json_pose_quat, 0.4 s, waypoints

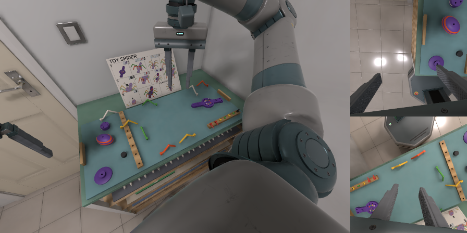R 390 -289 1137, -1 1 -100, 69 73 0, 48. L 477 214 1033, 0 0 -100, 0 -100 0, 128. Base. Head -39 49. Camera 116 -50 1382, 51 -41 -76, -63 -78 0
{"right": {"position": [0.390, -0.289, 1.137], "rotation": [0.006, -0.369, -0.929, -0.003], "gripper": 0.048}, "left": {"position": [0.477, 0.214, 1.033], "rotation": [0.001, 1.000, 0.000, -0.001], "gripper": 0.128}, "base": [0.000, 0.000, 0.000], "head": [-0.682, 0.855]}

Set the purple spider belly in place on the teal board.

{"right": {"position": [0.428, -0.410, 1.104], "rotation": [0.002, -0.614, -0.789, -0.002]}, "left": {"position": [0.476, 0.214, 1.033], "rotation": [0.000, 1.000, 0.000, -0.001]}, "head": [-0.679, 0.856]}
